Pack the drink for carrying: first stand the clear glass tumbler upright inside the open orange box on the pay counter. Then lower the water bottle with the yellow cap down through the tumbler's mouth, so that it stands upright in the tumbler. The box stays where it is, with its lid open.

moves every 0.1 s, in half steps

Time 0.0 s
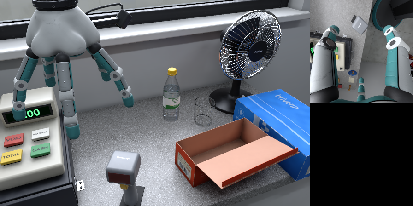C533 R466555344500600500458500409158t500410647i585472647m553573647r447573647l415472647e539448289

R502498501t500501500m499499500r501499500l502501500
Rt500505501m496495501r504495501l506502501
Rm496494502r504494502l520506506
Rt500505501m496494501r504494501l520506505
Rt500505501m496494501r504494501l520507504
Rt500505500r504495500l520507502
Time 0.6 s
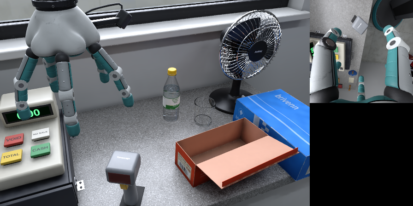C533 R466555344500600500458500409147t500417648i585472647m547565648r453565648l435479652e539448289

Rt500505500m496495500r504495500l520507501
Rt500506500m496495500r504495500l520506499
Rt500508500m496495500r504495500l520506498
Rt500508500m496495500r504495500l519506497
Rt500508499m497495499r504495499l519506495
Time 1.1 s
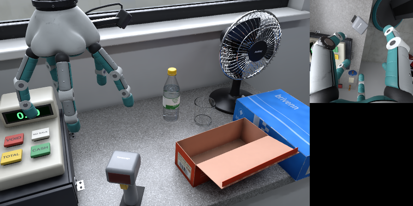C533 R466555344500600500458500409127t500428648i585472647m542558648r458558648l463488651e539448289

Rt500509499m497495499r503495499l518506494
Rt500507499m497496499r503495499l518506493
Rt500504499m497497499r502497499l517506492
Rm498498499l516506490
R504498499l516505490
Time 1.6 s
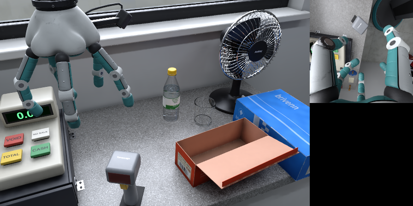C533 R466555344500600500458500409111t500437647i585472647m537552647r463551647l490497641e539448289

R506498500l515505489
Rl514504488
Rl513504487
R503498499l512504486
Rl511504485
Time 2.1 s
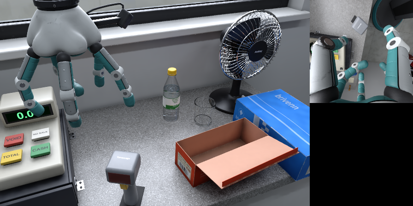C533 R466555344500600500458500409110t500437647i585472647m537551647r463551647l510503623e540448289

R506500502l510503485
R514508514500506500500l508502486
R525520530502512501500l505501488
R540532548504522501500l502501491
R552538563504532501500l501501493
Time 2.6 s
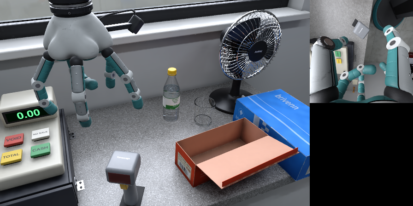C533 R471560350500600501450501414110t500437647i585472647m537551647r463551647l521506604e540449291

R557540572506540502500l500500493
R560540575508544503500l500500493
R563538574508548503500l499500494
R563536574508550503500l499500496
R562534576509552505500
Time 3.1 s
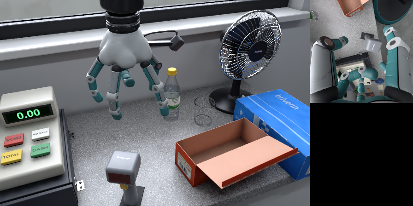C533 R487571370499600507418503442110t500437647i585472647m537551647r463551647l520507594e541451300

R561534577509552505500
R562534576509552505500
R560534575506552506500
R560532575508550507500
R562534576508548507500
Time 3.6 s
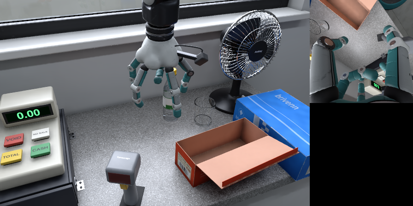C533 R503581392498599514401500489110t500437647i585472647m537551647r463551647l520507593e543457312

R563534574508546507500
R561536573506544506500
R559538572505542508500
R559540572505538508500
R561540573506534506500
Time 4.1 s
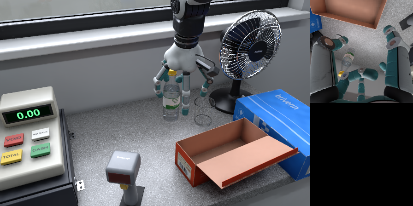C533 R520591413498598519405492529110t500437647i585472647m537551647r463551647l520507593e547465326

R559540572506532506500
R558542570506530506500
R558544570504526506500
R556548569504520506500
R557548567503514503500
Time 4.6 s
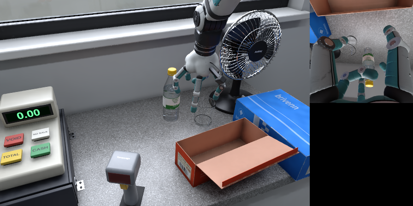C533 R535604433497597523416485552110t500437647i585472647m537551647r463551647l520507593e552480340

R553548564502508501500
R549546560
R539538546502500501500
R527524531
R514510514
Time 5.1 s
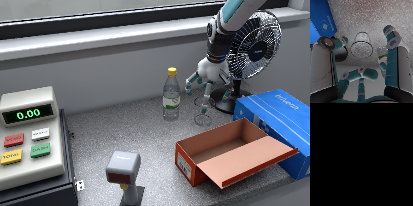C533 R547616448497597524418484555110t500437647i585472647m537551647r463551647l520507593e557496350

R506502502
R501498498
hold
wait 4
R499496496
hold
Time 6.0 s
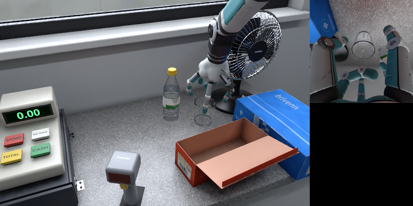C533 R547616449498597524418484555110t500437647i585472647m537551647r463551647l520507593e558497350

R499498496
hold
hold
R500510500
R497524501
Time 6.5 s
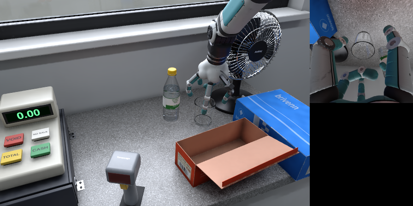C533 R547618449498597524418484555110t500437647i585472647m537551647r463551647l520507593e557498351

R495540502
R494548506
R497546503
R500534500
R501524498
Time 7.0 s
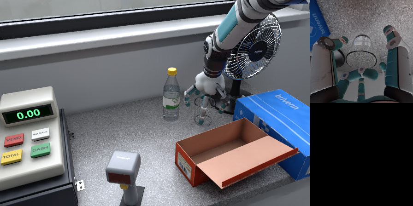C533 R546630450498597524418484555110t500437647i585472647m537551647r463551647l520507593e557507354

R501518496
R501510496
hold
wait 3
Rt500520500m490486500r510486500
hold
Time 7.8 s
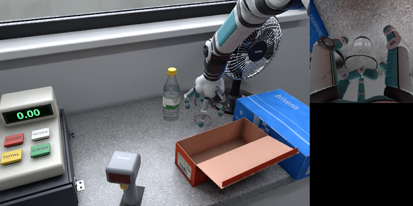C533 R546632450498597524418484555105t500440647i585472647m536549647r464549647l520507593e557509354

Rt500517500m491487500r510487500
Rm494492500r506492500
Rr504495500
Rt500504500r505492499
Rt500505499m497496499r507489497
Rt500507498m496494499r509487496
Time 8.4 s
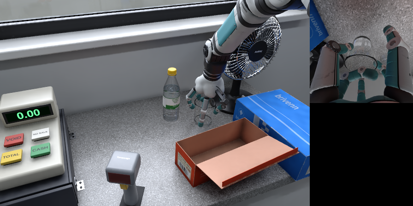C533 R546632450498597524418484555074t500455647i585472647m526536647r473537647l520507593e556509354

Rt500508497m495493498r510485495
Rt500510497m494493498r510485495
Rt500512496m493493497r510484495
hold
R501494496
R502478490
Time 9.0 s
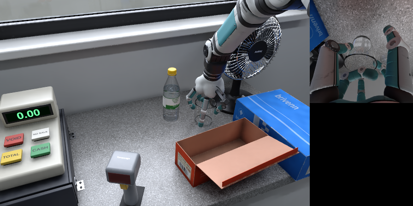C533 R546632450498597524418484555072t500454647i585472647m526534646r474535647l520507593e556509354

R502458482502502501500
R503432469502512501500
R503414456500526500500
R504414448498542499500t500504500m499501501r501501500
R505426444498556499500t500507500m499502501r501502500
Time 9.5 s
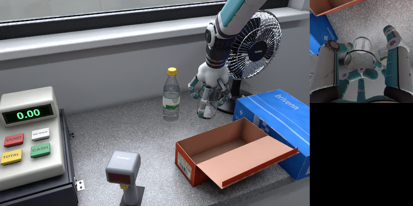C533 R547615441502597524430484570072t500454647i585472647m526534646r475534647l520507593e556490347

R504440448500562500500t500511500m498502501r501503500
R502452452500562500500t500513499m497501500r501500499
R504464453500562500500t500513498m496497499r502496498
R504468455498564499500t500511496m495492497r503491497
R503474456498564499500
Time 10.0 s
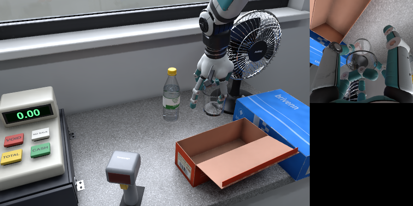C533 R548603428515597519481484597074t500459648i585472647m525540648r473540647l520507593e553478339

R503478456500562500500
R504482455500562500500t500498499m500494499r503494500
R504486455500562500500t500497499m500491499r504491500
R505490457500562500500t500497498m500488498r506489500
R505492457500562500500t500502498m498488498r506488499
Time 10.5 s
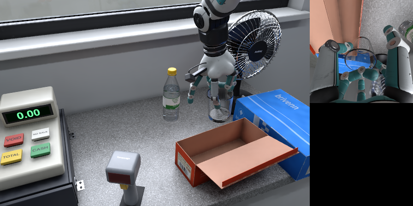C533 R549600417523597507538484591073t500452647i585472647m527533647r475534647l520507593e551474335

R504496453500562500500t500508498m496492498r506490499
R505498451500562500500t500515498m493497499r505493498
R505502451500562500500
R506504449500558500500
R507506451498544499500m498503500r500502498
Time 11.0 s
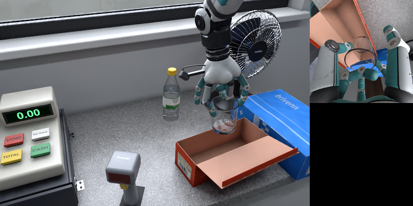C533 R550601404523597494582484555071t500453647i585472647m526533647r475534648l520507593e552472334

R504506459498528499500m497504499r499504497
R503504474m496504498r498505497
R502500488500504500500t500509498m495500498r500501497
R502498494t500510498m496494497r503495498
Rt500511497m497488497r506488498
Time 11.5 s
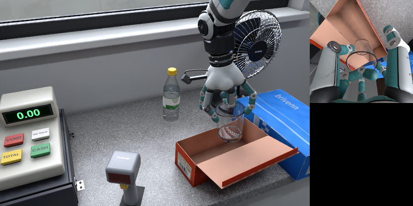C533 R550603398522597490588484544075t500460646i585472647m524541646r472541645l520507593e552471333

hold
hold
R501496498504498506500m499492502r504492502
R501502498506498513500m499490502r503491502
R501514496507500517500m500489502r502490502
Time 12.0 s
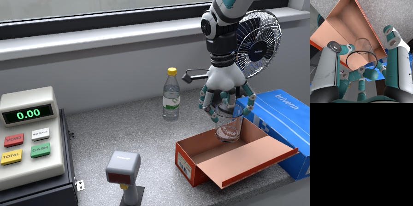C533 R550603398518598492589487545074t500459647i585472647m527538648r473539648l520507593e553470332

R501530496508500520500m497485499r504485499
R501550498506500513500m495484496r505482496
R501566498m494488496r504483496
R500572500
R501568498
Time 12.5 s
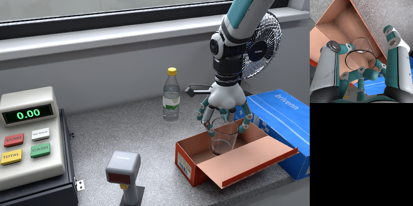C533 R550618398509599496590494544072t500456647i585472647m527533648r471535649l520507593e555476338

R501554496
R501540496
R499526496
R499516496
R501506498
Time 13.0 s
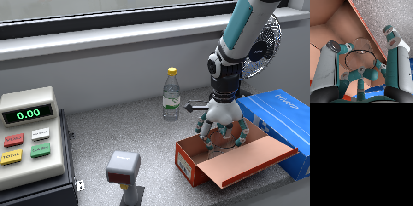C533 R550629398509599496590494544072t500456647i585472647m527533648r471534649l520507593e554483343

hold
hold
Rt500494500m507509500r496506500
Rt500480499m509512500r492511500
Rt500476498m509513500r491513500
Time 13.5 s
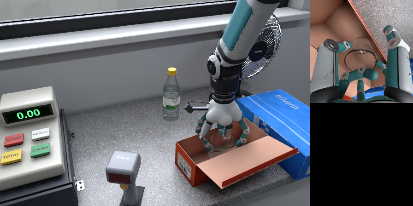C533 R550630398509599496590494544090t500444647i585472647m532540648r467540649l520507593e554484343

R501500498t500482498r495509500
Rt500502500m499502499r502501499
Rt500511501m497499499r505498499
Rt500512501m496498499r504497498
Rt500507501
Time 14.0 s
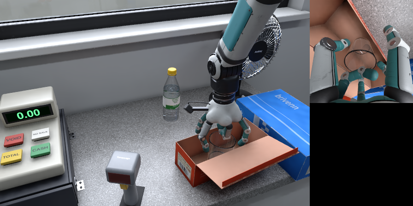C533 R550630398509599496590494544093t500444647i585472647m532544647r468543647l520507593e554484343

Rt500504500r501499499
hold
hold
R501476496
R501456496
R501446496
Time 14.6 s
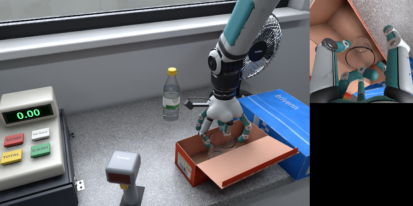C533 R550625398509600496590494544090t500447647i585472647m532543647r468542647l520507593e554481341

R501448496
R501466498
R501486498
R501496498
hold
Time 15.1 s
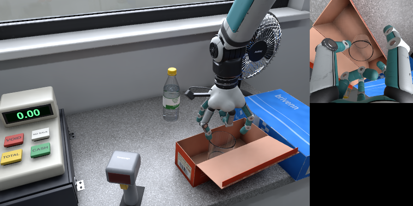C533 R550618398509600496590494544090t500447647i585472647m532543647r468542647l520507593e555476338

hold
R496480505502500501500t500504500i497501500m498497500r503498500l473491539
R490460516t500507500i493502500m496494500r505495500l443481553
R480440531503500503500t500510500i491503500m494492500r506492500
R471428545505500504500t500511500i490503500m493491500r507491500
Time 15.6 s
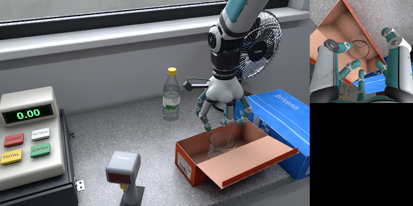C533 R548611403508600497590494544079t500453647i579474647m528539647r472539647l480493641e554474336

R465426555507500505500t500505500i490503500m497496500r503496500
R460430564509500505500t500504500i490503500m497496500r503496500
R458436570508500507500i490504500m498497500
R455440573510500508500i490504500
R453448577511500506500i490504500
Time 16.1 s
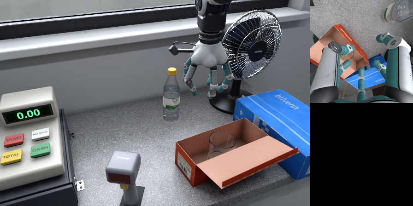C533 R536593421502600505590496544063t500460647i564479647m523532647r477532647l463488646e552473335

R453454579511498506500i490503500
R451464582511498506500i489503500
R449474584511500506500i489503500
R447490583508500507500i489503500
R450502580509500505500i489504500
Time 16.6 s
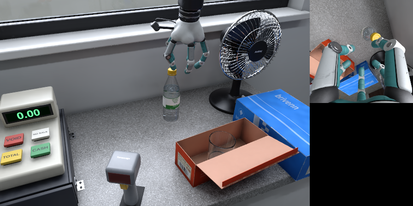C533 R522585445497599513590497544062t500461647i549484647m523532647r477532647l463488646e547487344

R462512565i489504500
R474516544t500503499i498501499m498497499r502496499l503501499
R486510522t500501500i495502499m501500500r500499500l499500500
R495502507m501501500
Rt500499500i496501500r499502500
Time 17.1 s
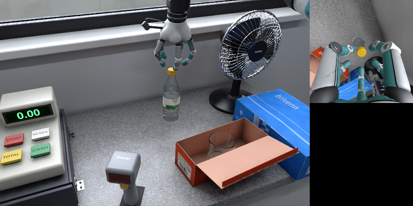C533 R515588456496599515590497544060t500462646i540487646m523531646r478530646l464488646e544503350

Rt500499500m500501500
hold
hold
R500512500t500503500i497501500m498497500r502497500l503501500
R499528502499500502500t500505500i496501500m497496500l504501500
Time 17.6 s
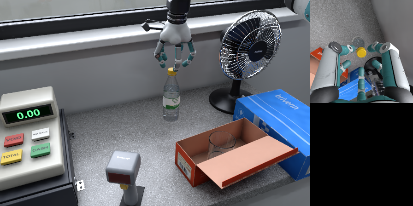C533 R515590456496599515590497544060t500462646i536488646m522531647r478531646l464488646e544504350

R499536502i496501500r503496500
R499534502t500505500i496501500m497496500r503496500l504501500
R499528502i496501500m498497500r503496500l504501500
R500520500t500501500i499500500m499499500r501499500l501500500
R500508500t500507497i490503496m494491496r506492496l510503496
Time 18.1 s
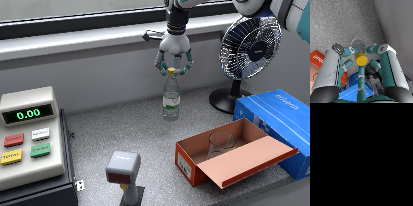C533 R515598458496599515590497544048t500468646i531489646m519526646r481526646l469489646e543511352

R501502496t500501500i499500500m499499500r500499500l501500500
R501498496t500502499i497501499m498497499r502497499l503501499
Rt500506498i491503497m494492497r506492497l509503497
Rt500500501i500500501m501501501r500501501l499500501
Rt500502502i499501502m500499502r501499502l501501502
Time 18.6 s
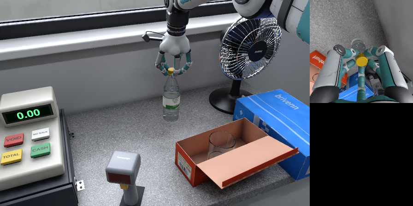C533 R515599458496599515590497544035t500473645i524492644m515520645r485520645l475492644e543512352

Rt500503502i498501503m500500503r501499503l501501503
Rt500506501i493503501r501498501l507502501
Ri496501500m497496500r503496500l504501500
Rt500505500i496501500m497496500r503496500l505501500
Rt500506496i491503495m494492495r506492495l509503495
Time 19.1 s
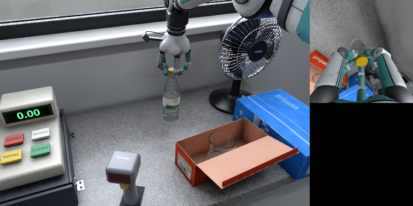C533 R515599458496599515590497544029t500478647i521493647m513518647r487518647l479493647e543512352

Rt500515491i479507487m487483487r512483488l520507488
R501494496t500518488i474508482m484479483r515479483l525508483
R505480493t500516491i477508485m486481486r514481486l522507486
R507462486t500521488i472510481m483476481r518476480l528509480
R514444473t500525484i467511474m480471474r522472473l533510474
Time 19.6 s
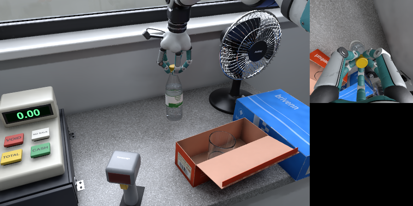C533 R516595456495599515590497544023t500481645i518494645m511517645r487515645l481495645e544508351

R522430463t500527481i464512470m478468470r524470469l536511471
R531424450l536510471
R536424436498500499500t500526482i465512471m479469471r524471470l535510472
R541432428496500499500t500525483i466512473m479470472r524472471l534510473
R546440425
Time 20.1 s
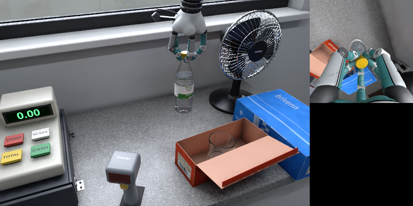C533 R525577441496599515590497544022t500481645i518494644m511516645r487515645l482494644e549481340

R547448421496500499500
R549454418
R550462414496500499500
R553470413496500499500
R553480413496500499500m480470473r524473471l533510474
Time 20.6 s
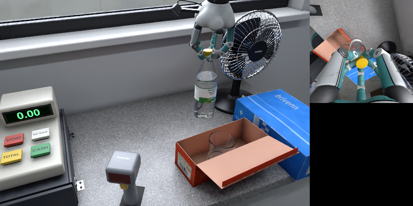C533 R538567418496599513590498544022t500481645i518494644m511516645r487515645l482494644e556460322

R553490413496500499500
R549500418496500499500
R542508426
R533512444
R523512459
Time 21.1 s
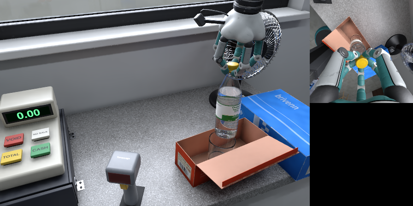C533 R549570399497599511590498544022t500481645i518494644m511516645r488515645l482495644e561451309

R512506479
R505500491498500499500
Rr525473471
hold
hold
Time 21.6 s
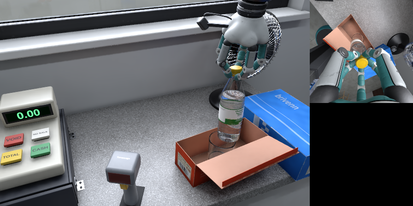C533 R550571398497599511590498544022t500481645i518494644m512516645r488515645l482495644e562451308

Ri467512473l533508474
hold
hold
hold
R499502497504500501500
